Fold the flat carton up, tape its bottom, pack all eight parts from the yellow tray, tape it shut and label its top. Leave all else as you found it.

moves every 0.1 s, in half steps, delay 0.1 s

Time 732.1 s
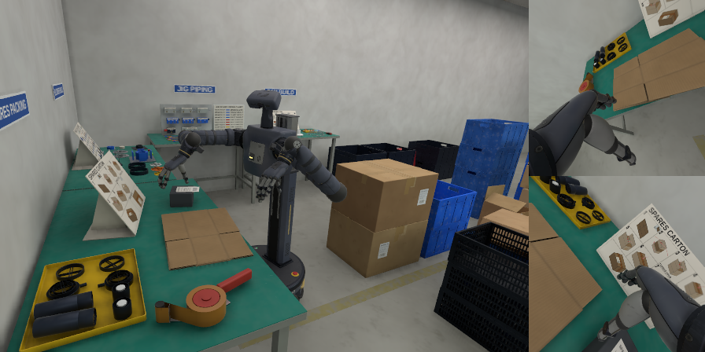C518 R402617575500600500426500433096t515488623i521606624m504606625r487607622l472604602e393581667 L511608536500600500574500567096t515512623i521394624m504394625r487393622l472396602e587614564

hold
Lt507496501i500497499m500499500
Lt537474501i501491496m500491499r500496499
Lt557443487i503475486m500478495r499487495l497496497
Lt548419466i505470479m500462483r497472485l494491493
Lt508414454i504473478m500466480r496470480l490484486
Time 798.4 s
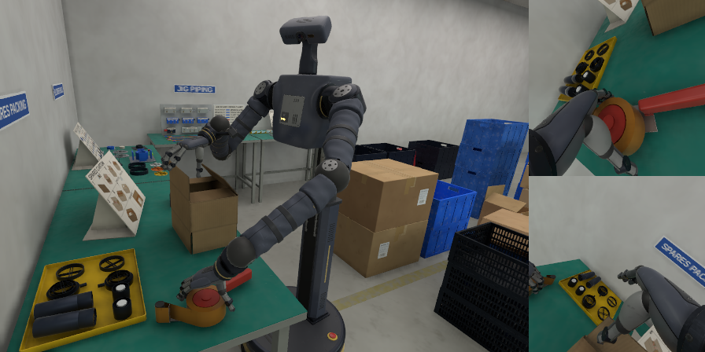C518 R437573485477592467438461432096t515485621i521607624m504609624r488610621l472607600e454578588 L470647419500600500593500462096t515523617i521384619m504384619r488384616l472387596e549558440

Li500508504m500505503r500504503l500505504
Lt500498501i500502501m500506503r500505503l500505504
Lm500505503r500506503l500505503
Lt500496502m500505502r500506502l500505503
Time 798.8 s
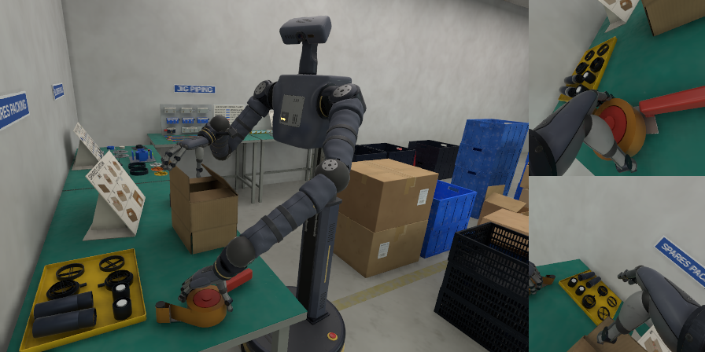C518 R437573485477592467438461432096t515485621i521607624m504609624r488610621l472607600e454578588 L469647419500600500593500462096t515520619i521390622m504389623r488388619l472392600e549558440

Lt500496503m500505501r500505501
Lt500496503m500505500r500505500l500500501
Lt500493502i500506502m500502500l500501501
Lt501473505i499515504m500506501r500503501
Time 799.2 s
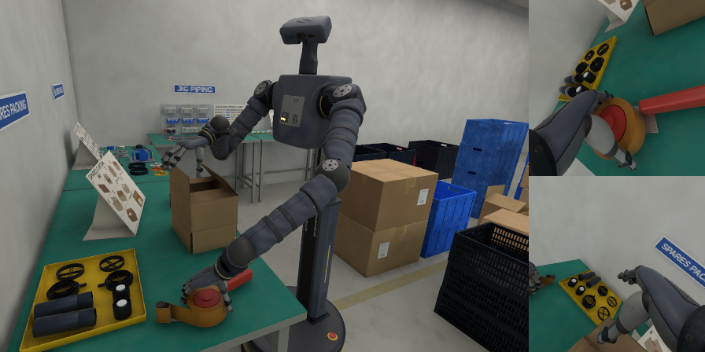C518 R438573485477592467438461432096t515485621i521607624m504609624r488610621l472607600e454578588 L470647419500600500593500462096t514519620i521388621m504394625r488395621l472397603e550558440

Lt502453506i499522506m500511502r500506502
Lt502447507i499523506m500514502
Lt500451504i499524506m500517502r501508502
Lt499461500i499526505m500518501r501510502
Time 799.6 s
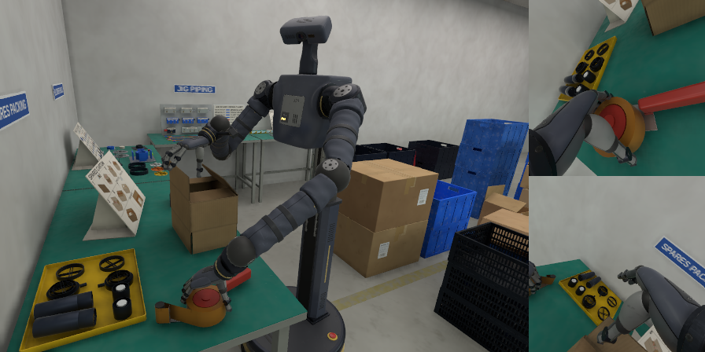C518 R438573485477592467438460432096t515485621i521607624m504609624r488610621l472607600e454578588 L470646419501600500593499462096t517510623i522390622m504393625r487395621l472398604e549558440

Lt498463501
hold
hold
Lt498461501i499521505r502509502
hold
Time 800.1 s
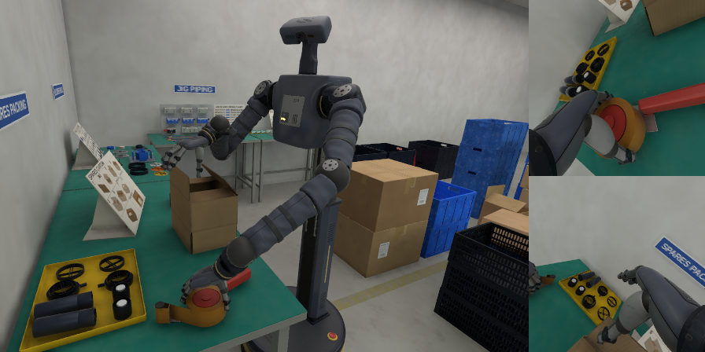C518 R437573485477592467438461432096t515485621i521607624m504609624r488610621l472607600e454578588 L469646419500600500593500462096t516509623i521394623m504394625r487396622l472398604e550558440

hold
L499502501500500500500t496462500i499526505m501518501r502509502
hold
hold
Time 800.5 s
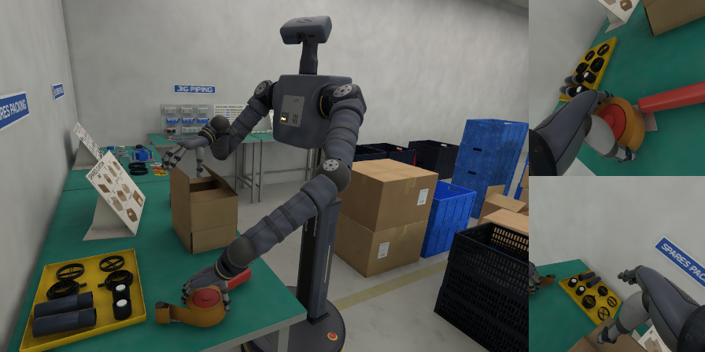C518 R438573485477592467438460432096t515485621i521607624m504609624r488610621l472607600e454578588 L470646419500600500593500462096t516507623i522391622m504393625r487395622l472398604e550558440

hold
hold
L499472501500500500500t496464500i498524505m501519501r503510502
R500502497 L497440503500496500500e534458466
R510508496499500501500 L493410510499486501500e545434452
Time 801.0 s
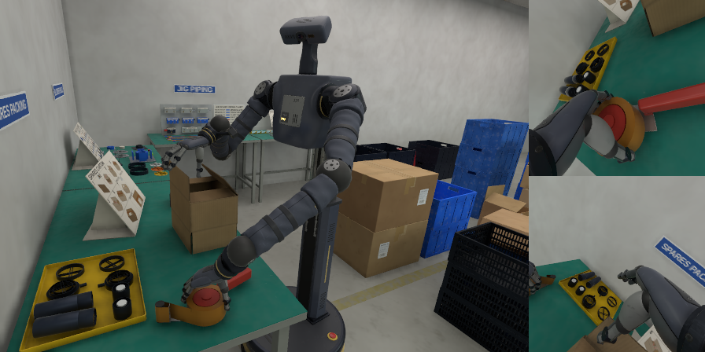C518 R437573485477592467438461432096t515485621i521607624m504609624r488610621l472607600e454578588 L470645420500600500593500462096t516508623i522392622m504392625r487394622l472398604e551557439

R523514498497500503500 L494396522497476500500e548420452
R535518505496500504500 L495398530500470500500e538414459
R541522514 L495406532501466501500e524414467
R541526514499498501500 L495412532500466500500e523432478
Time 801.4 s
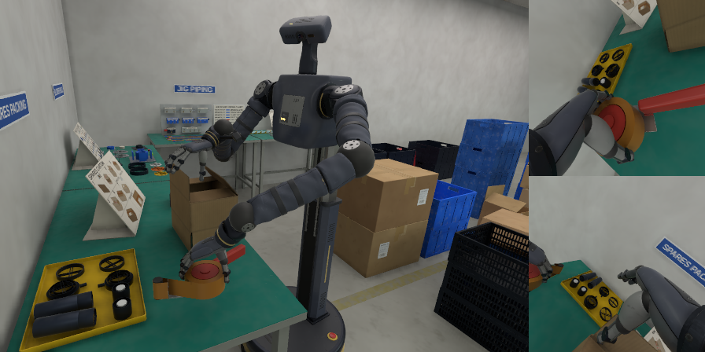C518 R442576484476591466439458433096t515485621i521607624m504609624r488610621l472607600e457580589 L468625423500600498598499478096t514507623i522392622m504393625r487394622l472398604e561540429

R539526507 L493412531500464500500e527464488
R540526501 L494414528501462499500e524482494
R539522480501500499500 L494406528500460500500
R531516449503502497500 L492394532500454500500
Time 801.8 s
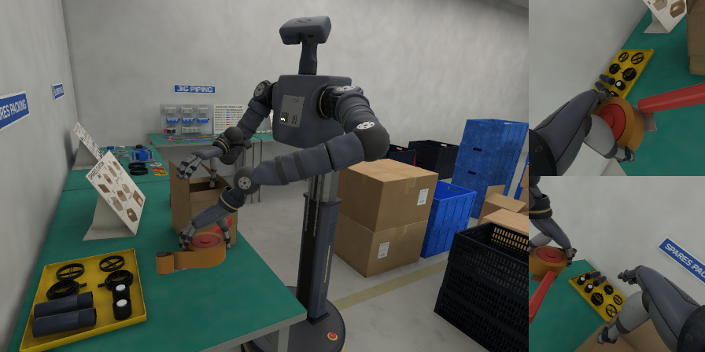C518 R450582486475590465440457432096t515485621i521607624m504609624r488610621l472607600e463584591 L467606430501600498600499505096t515507623i522391622m504392625r487393621l472398604e566530425

R516506418503502497500 L492398532501456501500
R502496397503502497500 L494412528500462500500
R495494416 L495442518500476500500
R497492462499500499500 L497476514t500465501i497525505m502521502r503513503l500502501
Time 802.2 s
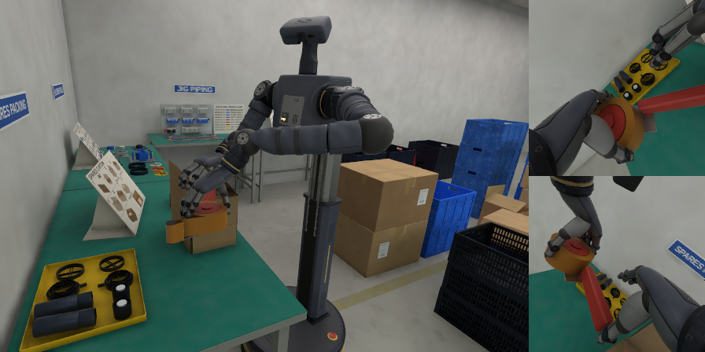C518 R454584470477592468438461432096t510483620i521607624m504609624r488610621l472607600e467584575 L466584436501600497593500537096t512507623i522392622m504392625r487393621l472398604e566525425

Rt511505503 Lr505512503l500502501
R501498504t503502501 Lr504513503
Rt500501500 L501496504t499465501l500497498
Rt499500500
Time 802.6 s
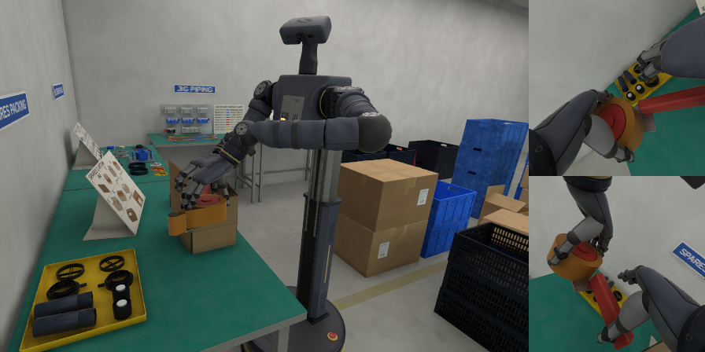C518 R454583465477592468438461432096t516485622i521607624m504609624r488610621l472607600e468582570 L466582437501600498592500540096t514509623i522391622m504392625r487393621l471399604e565525425

R500506500
R500530497497500500500
R500550497496502501500 Lt498465501i496525505r504512503l500498499
R500550500496502501500e509510519
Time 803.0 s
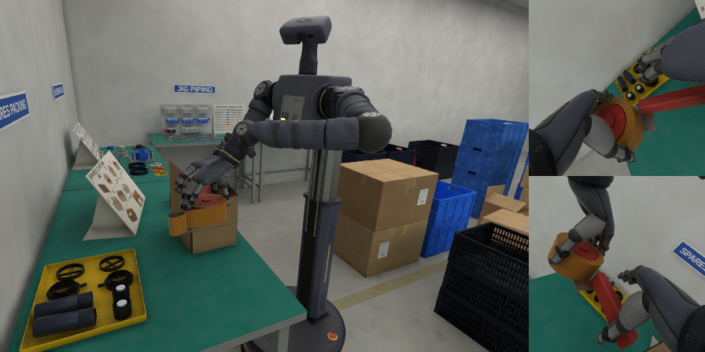C518 R454586464477592467438460433096t515485622i521607624m504609624r488610621l472607600e468583571 L466582437501600498592500540096t515509623i522391622m504392626r487393622l471396602e565525425

R499540501 L500496503500498500500
R497536500 Ll501501501
R496532498 L500498500
R499518499
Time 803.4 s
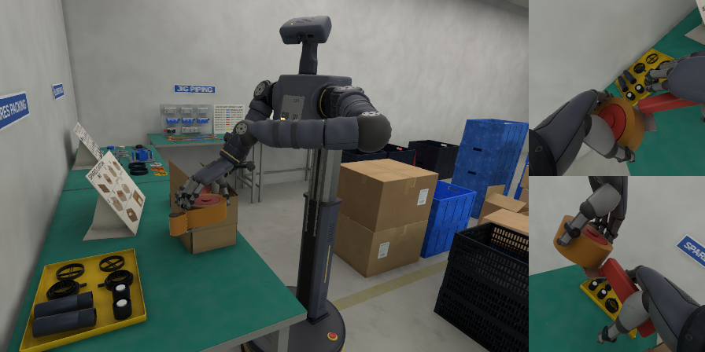C518 R454596464477591465437459434096t515485622i521607624m504609624r488610621l472607600e470585575 L466581438501600498591500541096t515509623i522391622m504392626r487393622l472395602e565525425

Lt497466501i495526505l500502501
Ri501502499 Lr504513502l500502501
Ri501502498 Lm503521501l500503502
Ri501503498 Lm503522501l499499500
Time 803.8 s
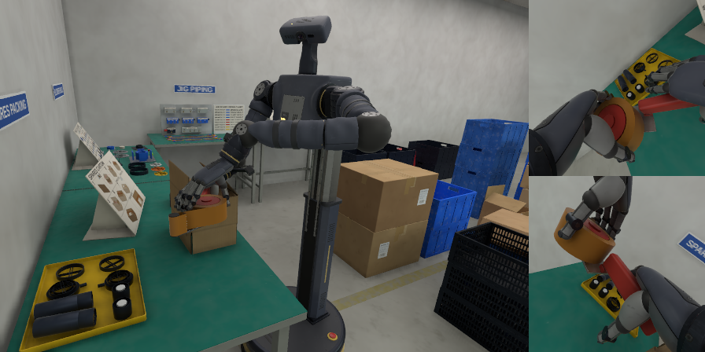C518 R453598463477591465437459434096t515485622i521607624m504609624r488610621l472607600e471585575 L466582437501600498591500541096t515509623i522392622m503392626r487393622l473399604e565525425

Ri500503499
Rt507504502i500508496m500501500 Ll500501500
Rt535525502i501511495m500509498r500503499l499501499
Rt557556489i503523486m500521494r498512495l497502498 Lr505513503l500499499
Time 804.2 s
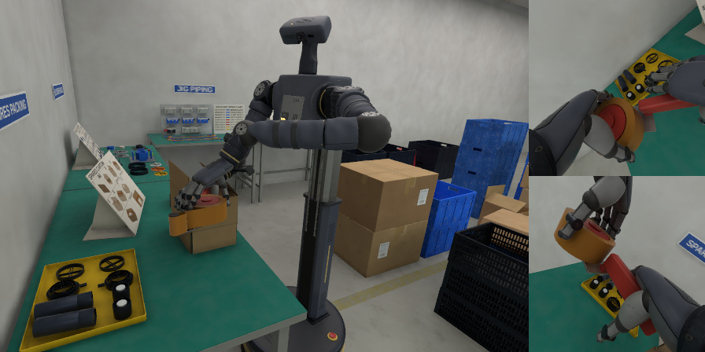C518 R453598463477591465437459434096t520488623i521610623m504610624r488610620l472607600e471585575 L466582437501600498591500540096t515509623i522392622m504392626r487393622l472400604e565525425

Rt550581469i505531477m501532487r497520490l493510492
Rt511588454i504525478m501532482r496526483l491514488
Rt485563463i503512489m501518487r497517487l491513487
Rt481542474i501503496m500509491r498510492l495507492
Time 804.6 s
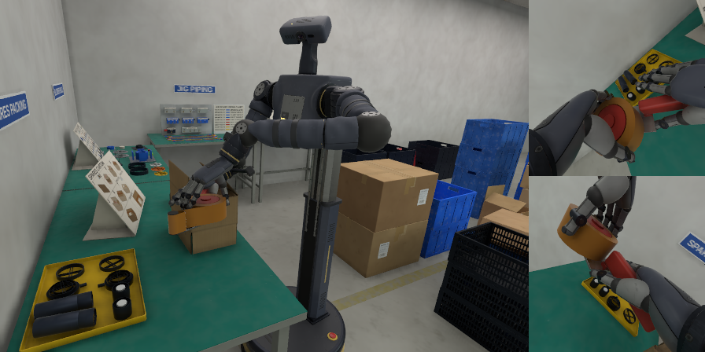C518 R454600464477591467438460433067t582562598i526641601m504648608r484635606l465616594e471585575 L465581437501600497592501540096t514509623i523392622m504392626r488393622l473399604e565525425

Rt484534481i501495504m500501498r499506494
Rt482524492i498451521m500472518r500492507l499499500
Rt471517502i496410501m500415516r503442520l502476513
Rt460507507i496413460m501395474r507402493l511434505
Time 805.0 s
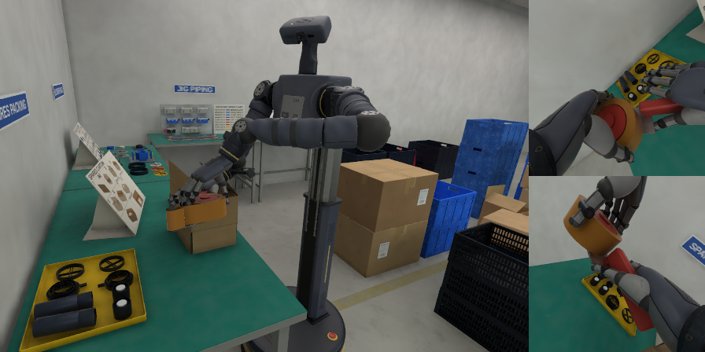C518 R454600464475592469440460431041t582566596i524610617m505632618r483634607l462616593e470585575 L465580437501600496592501540096t513509623i523392622m503392626r488392621l473398603e564524425

Rt459500504i497452449m501427443r507415450l516424471 Lt500467501i493526505r503516503l499501501
Rt471501498r505460440l511450452
Rt482500497i499499486l506487462
R503500503t490501496i500500486m500500493l502501485 Lt500467501r503514503
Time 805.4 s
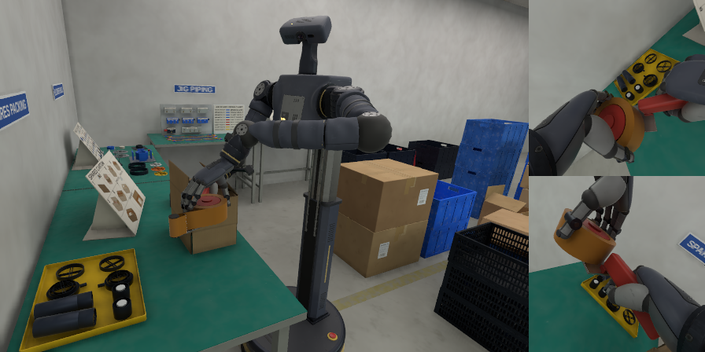C518 R453598463477591466437459434000t539566603i521541578m505540574r490537564l477536564e470585575 L466582438501600498592499540096t513509623i522391622m505392626r488393622l472399604e565525425

Rt494500498i500501484m500500492l501502494
Rt496499498i500502483m501500491r500500499
Rt497500499i500502482m501500490
Rt496501499i501503481m501500489
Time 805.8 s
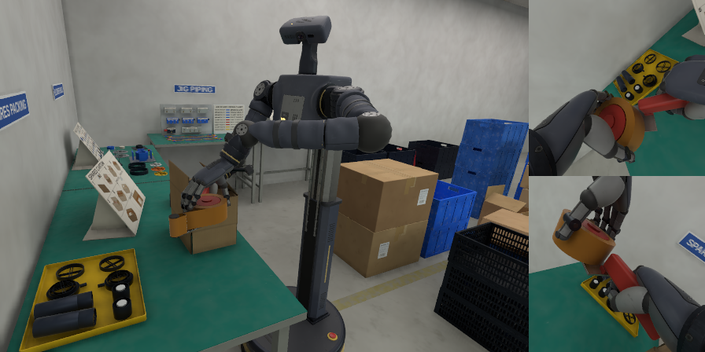C518 R453598463477591465437459434000t537564601i520540578m504541574r490538559l478538554e471585575 L466582438501600499592499539096t515509623i522391622m505392626r488393622l472399604e565525425

Rt496501499i501504480m501500488
Rm502500487
Ri501504479m502501486
Rt496502500m502501485
Rt496501501i501503479m502501484
Rt496502501i501503478m502502483
hold
Ri501503478m503502482
Rt495503501i501503477m503502481
hold
Rt495504501m503502480
hold
Ri501503477m504502480
Rt495506498
Rt495507498
Rt494508497
Ri500503477
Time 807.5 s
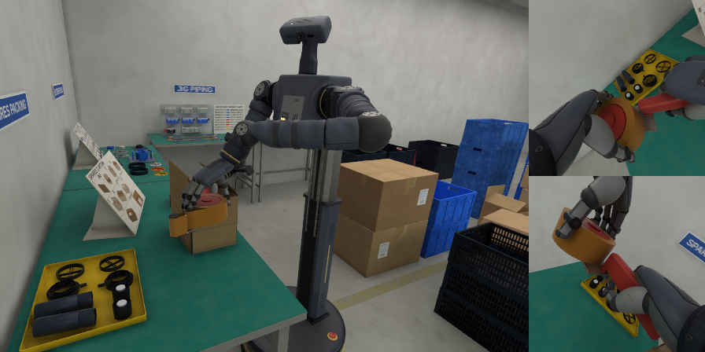C518 R453599463477591466437459434000t542562603i520539576m505540573r490538559l478538554e471585575 L466582438501600499592499539096t515509623i522391622m505392626r488393622l472399604e565525425

Rt494509495
Rt494510495 Lt500466501i494527505
Rt494510494i500504477
Rt494511494
hold
Rt493511494
hold
Rt493512493
hold
hold
Rt494512493
Rm504502480
hold
Rt493513493
hold
Rt493513492
hold
hold
Rt493513492
Ri501503477m505502480
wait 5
Rt493512493
hold
Ri500504477
hold
Rt492512494m504502480
hold
hold
L499498496t500476503i496519505m502515502r503510502
Lt500493502i498505502m501504501r501503501
Lt500501500i500499500m500499499r500499500l500499500
Rt493512493 Lt500500501i499499499m500498498r500497499l500498499
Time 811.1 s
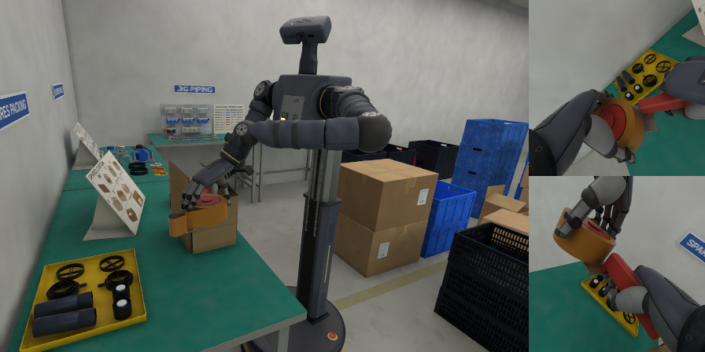C518 R453599464477591466437459434000t541564602i520539575m505540573r490538559l478538554e471585575 L466582438501600499592499539096t515512623i522390622m505392626r488393622l472399604e565525425

Lt500500501i499498498m500496498r500496498l500497498
L500498500t501500500i499496497m500495497r500495497l500495497
Lt500509495i499486489m499489492r500488492l500486490
Lt501514490i499488491m499492493r500491493
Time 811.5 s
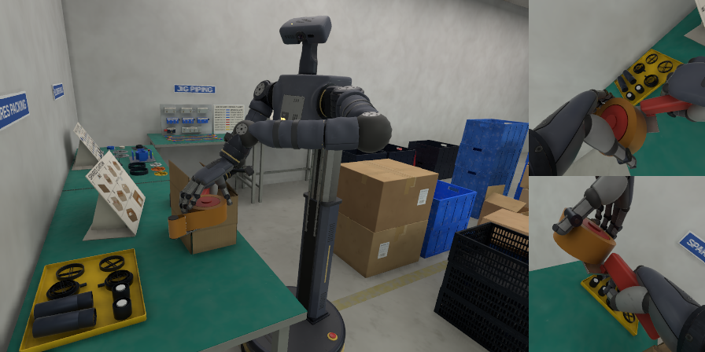C518 R453599464477591467437460434000t541564602i520539575m505540573r490538559l478538554e471585575 L466582437501600498592500540096t515516622i522388620m505389624r488389620l472398604e565525425

Lt500511492i500494496
Lt498502497i500502502m500499499r500499499l500497497
Lt499498501i500505504
Ri500504477 Li500504503
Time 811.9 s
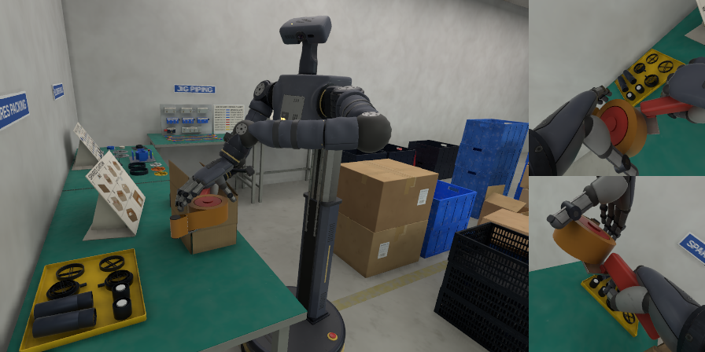C518 R453599464476591466437459433000t541564602i520539575m505540573r490538559l478538554e471585575 L466582437501600498591500541096t515527614i521377613m504380617r488380613l472385594e565525425

hold
Rt493511493
L501494501
L500470503
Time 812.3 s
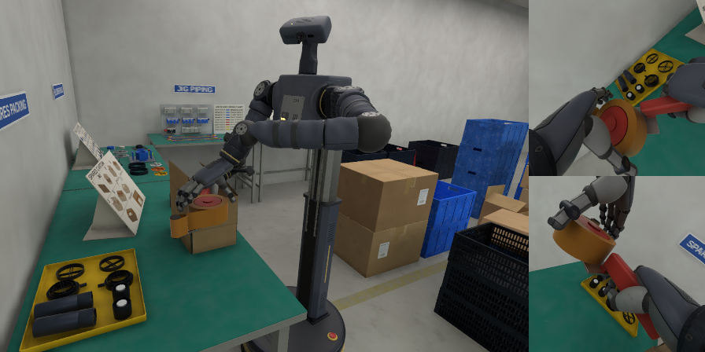C518 R453599464476591466438459433000t541564601i520539575m505540573r490538559l478538554e471585575 L466582437501600498591500541096t515526615i521381616m504380617r488380613l473386595e565525425

L500446503
L500436503e500472497
Rt493510495m503501480 L500444503e500472497
L501468501
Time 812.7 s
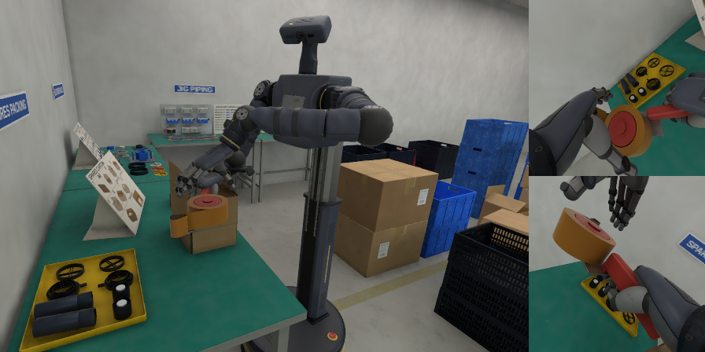C518 R453599464476591466438459434000t541564600i520539575m505540573r490538559l478538554e471585575 L465570438501600498591500541096t515526615i521381616m504380617r488380613l473386595e565521424

L500490500
Rt493510495
hold
Rt493510496 Lt501499500i500499500
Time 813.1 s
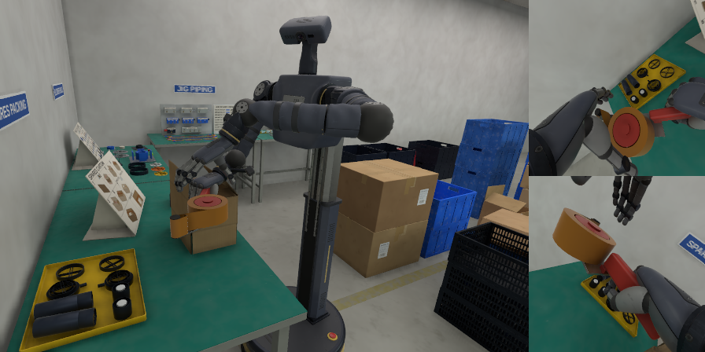C518 R453599464476591466438459433000t541564601i520538575m505540573r490538559l478538554e471585575 L465568438501600498591500541096t515526615i521381616m504380617r488380613l473386595e565519424

Lt520487506i501495498m500498500r500499500
Lt550459503i502489494m500490499r499494498l498497498
Lt561429487i504483488m500476492r497487494l494494495
Lt540410466i504483485m500475489r496481488l491493493
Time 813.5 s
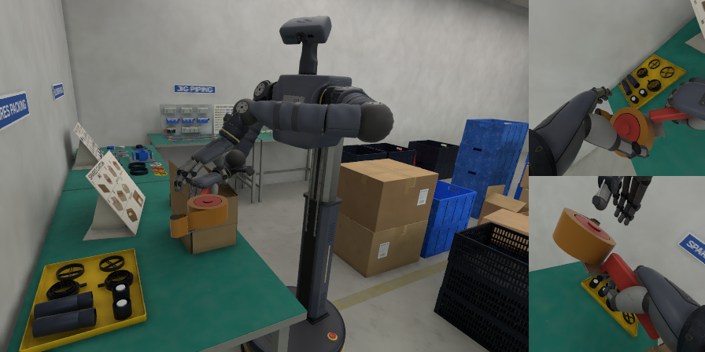C518 R453599464476591466438459434000t541563602i520538575m505540573r490538559l478538554e471585575 L465568438501600498591500541096t553500620i523372611m504372616r487375612l471385594e565519424

Lt497412456i503488488m500480488r496485489l490493491
Lt478442470l493496494
Lt478472486m500497496r499495495l497498497
Rm504501480 Lt488491497m500499498l499500500
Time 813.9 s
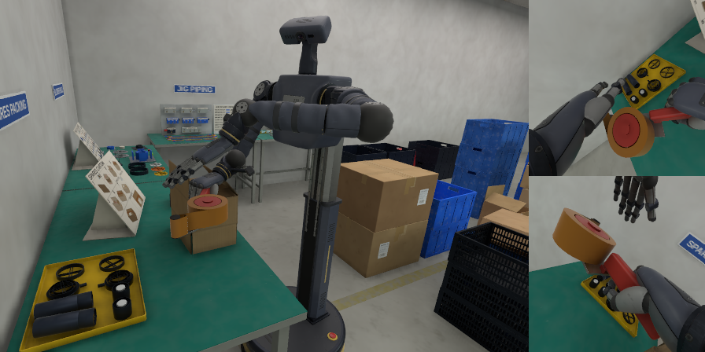C518 R453599464476591466438459433000t541563603i520538575m505540573r490538559l478538554e471585575 L465568438501600498591500541038t571406577i526358598m504347603r483358600l461377585e565519424

Rt493511494 Lt492497500m500498497 B499500502
Lt495498501m500497497 B491500511
Ri501504477 B478499528
R508492503 L510494505t495498500 B465499546
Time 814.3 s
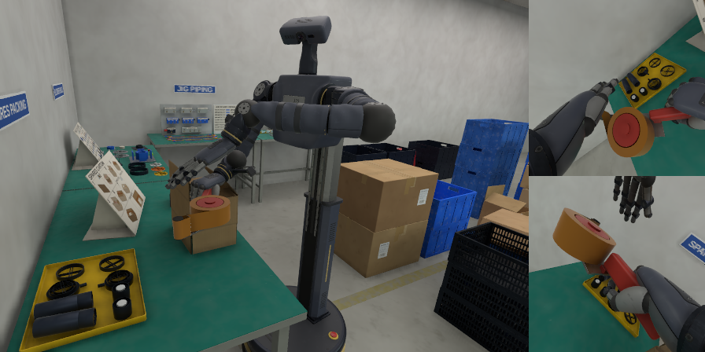C518 R456600463477591466439460432000t541563602i520538575m505540573r490538559l478538554e472585575 L469569437502600498591499542030t557397574i526357597m504347603r483355597l460377585e568519425

R518488505 L520492506t497499500m501499498 B456498558
Lm501500499 B452497564
R513490507 L513492507m500501501 B452497564
L498498504t502501500m500501501 B456497555
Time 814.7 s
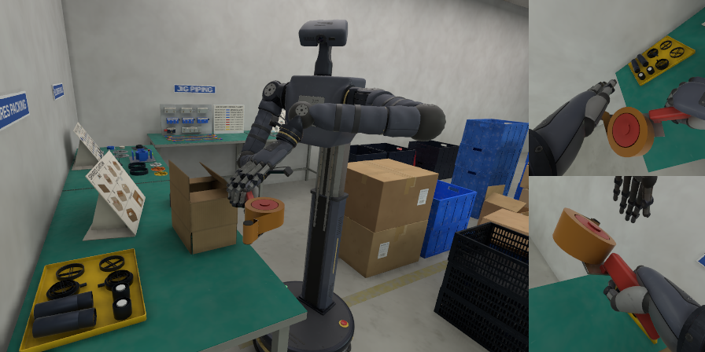C518 R493599461483591462452459422000t541563602i520538575m505540573r490538559l478538554e485585573 L510568438501600498581500558029t553395574i526357597m505346601r483355597l460377585e604519441

B466498543
L486504497 B479499525
R489502497
L490504495
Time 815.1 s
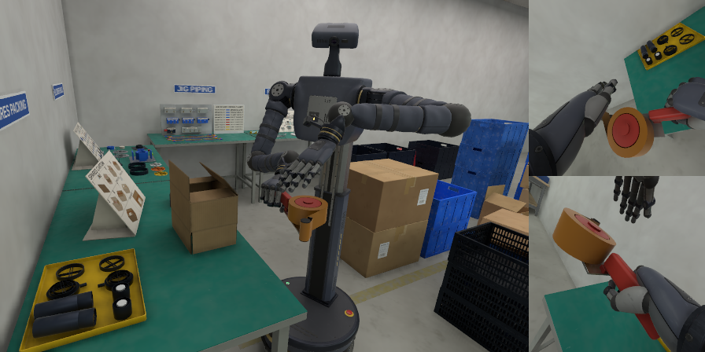C518 R514598463487591460461459418000t541563602i520538575m505540573r490538559l478538554e496585573 L534567442501600498574500567029t555396574i526357597m504347602r483355597l460377585e632519459

hold
hold
hold
Ri500504477
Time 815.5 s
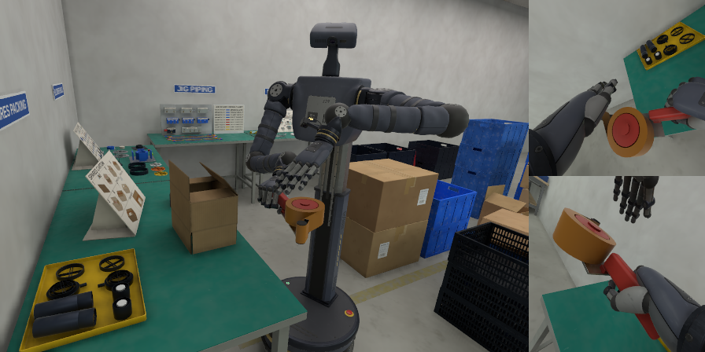C518 R512599462488591461461459418000t541563602i520538575m505540573r490538559l478538554e496585574 L532568441502600499575500566029t555396574i526357597m504347602r483355597l460377585e631519459

hold
hold
R444482525508490509500 L480504514499502501500
R390462552515478519500 L465506530
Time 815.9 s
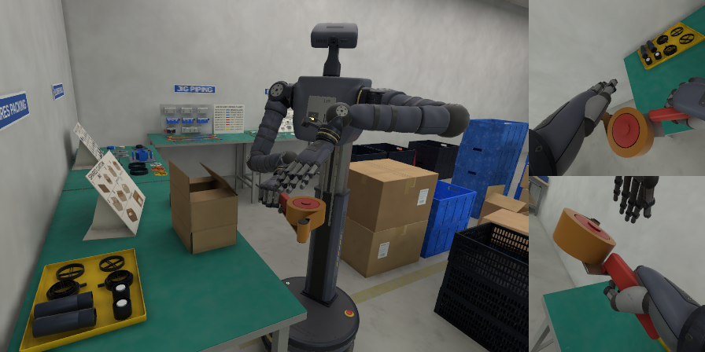C518 R512599463487591462462460417000t541563602i520538575m505540573r490538559l478538554e496585574 L532568442501600498575500566029t555396574i526357597m504347602r483355597l460377585e631519459

R368448561516472520500e368446553 L456506541497502503500
R370442560516472520500e371430553 L452506542498504504500
R373440554516470520500e382420556 L455508540498504504500
R377440547518468522500e395412558 L459510536497504506500
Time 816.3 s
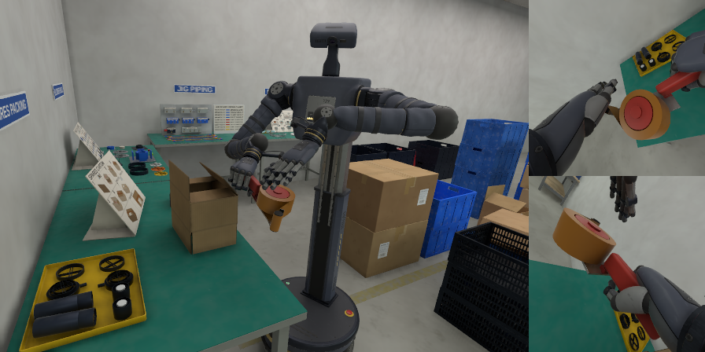C518 R483588477477593471488468406000t541563602i520538575m505540573r490538559l478538554e470575583 L522570450499600497576503565029t555396574i526357597m504347602r483355597l460377585e624521458

R380438542516466523500t493511494e411406554 L459510538497504506500
R381436540516466523500e426406550 L455508543497504506500
R384436538518466525500 L451508544497504506500
R393436535516464526500 L449508545497506506500
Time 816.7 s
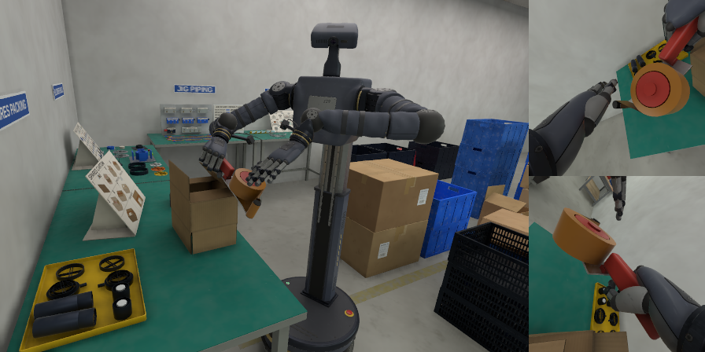C518 R459577485466591476515480403000t541563602i520538575m505540573r490538559l478538554e450555595 L513572457495600495578507563029t555396574i526357597m504347602r483355597l460377585e614523457

R404438530515462524500 L449508542497506506500
R414440526515464524500 L452508540497506506500e450510506
R426442526516464526500 L454510541496506507500e452508507
R434446526516464526500 L452510542497504508500e452514510
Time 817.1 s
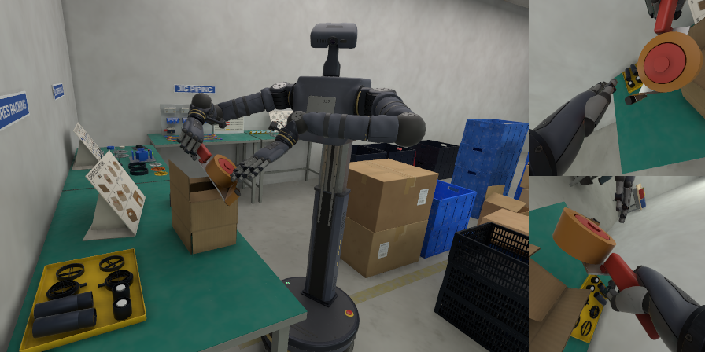C518 R436563491453585476544499410000t541563602i520538575m505540573r490538559l478538554e443539600 L501574467491599493580511559029t556396574i526357597m504347602r483355597l460377585e603527458

R445450527515464524500 L451512544497506508500e452518513
R454452530513464526500 L451510544496506507500e453518514
R464458531513464526500 L451510544496506507500e450516517
R472462535513466526500 L451512544496506507500e451518518
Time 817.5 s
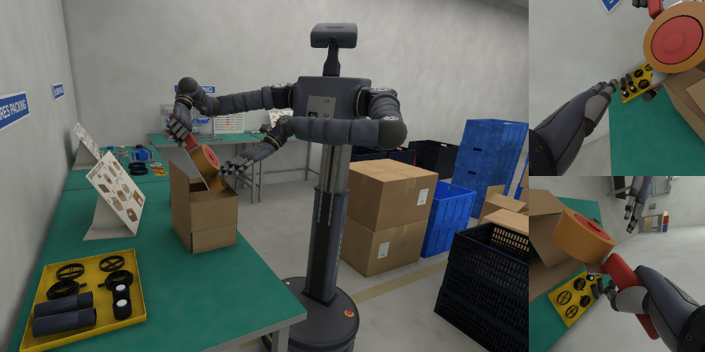C518 R422551498441575470567524429000t541563602i520538575m505540573r490538559l478538554e440530602 L488577477485598490582518555029t556396574i526357597m504347602r483355597l460377585e592530461

R479466539513466526500 L452514542497506508500e451518521
R485472545513468526500i501504477 L452514542497506508500
R490476551511470526500 L452514542494506508500
R496482556511472523500 L451514544494506508500
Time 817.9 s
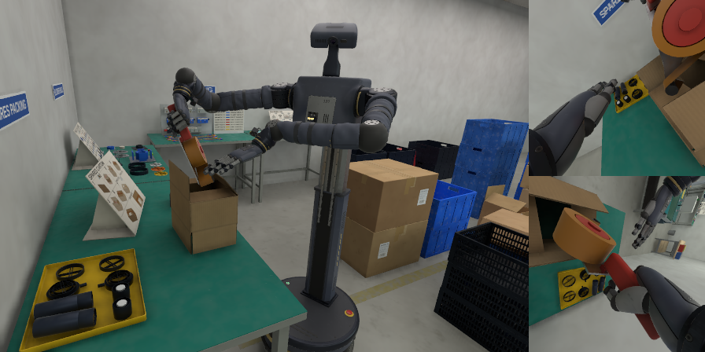C518 R417544506434564460574546451000t541563602i520538575m505540573r490538559l478538554e440526607 L477580487479597488583524550029t555396574i526357597m504347602r483355597l460377585e581534465

R497486564511474523500 L451514544496506507500
R498492568511474523500 L452516542497508508500e458514529
R499496572509476521500 L454518541495508510500e460514530
R499498578508478523500 L454518541494506508500e459520536
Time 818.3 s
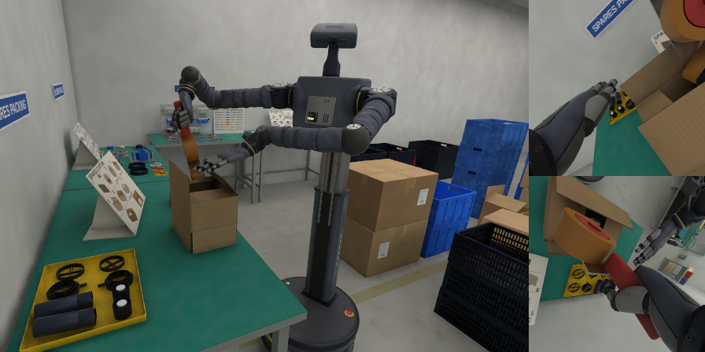C518 R416542520432553449572563470000t541563602i520538575m505540573r490538559l478538554e440523620 L465583496473595487584530545029t555396574i526357597m504347602r483355597l460377585e571538472

R500502585506480521500 L452520542496506507500e459520538
R497506590507482519500 L452520542497506508500
R494508593505482517500 L454520541497506508500e469538546
R493508589505484517500 L458520537496506507500e475540546
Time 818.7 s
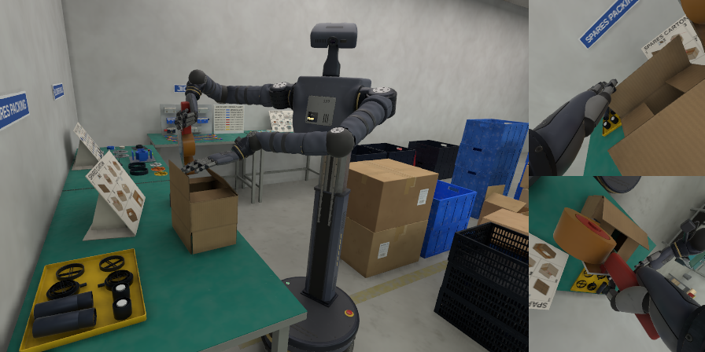C518 R415542539432543440563575482000t541563602i520538575m505540573r490538559l478538554e447517641 L454588505467593485584536540029t556396574i526357597m504347602r483355597l460377585e562542480

R498506557504492510500 L477514522
Ri500504477
L502500496
R502498493504500499500 L502500496501500501500
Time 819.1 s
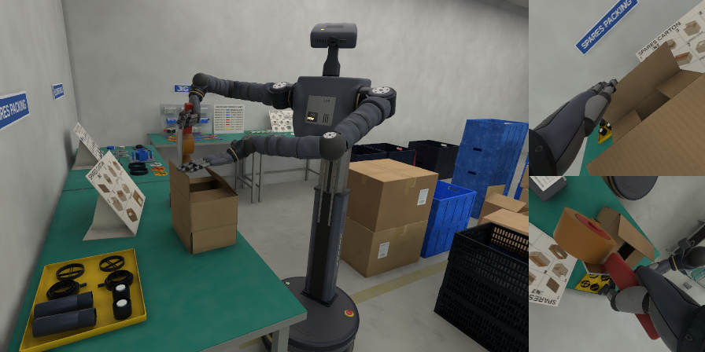C518 R414544549433539437559579486000t541563602i520538575m505540573r490538559l478538554e455510655 L449590509465592484584539537029t556396574i526357597m504347602r483355597l460377585e558547487

hold
hold
hold
hold
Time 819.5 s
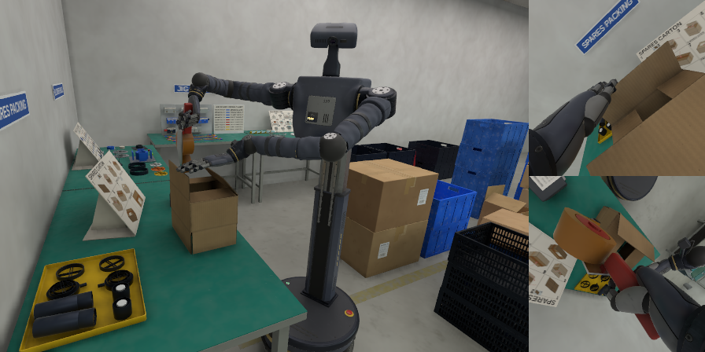C518 R414544549433539437559579486000t541563602i520538575m505540573r490538559l478538554e454511654 L449590509464592484584539537029t556396574i526357597m504347602r483355597l460377585e558548487

R503498500
R503498500504500499500 L504500499
L503498500
hold
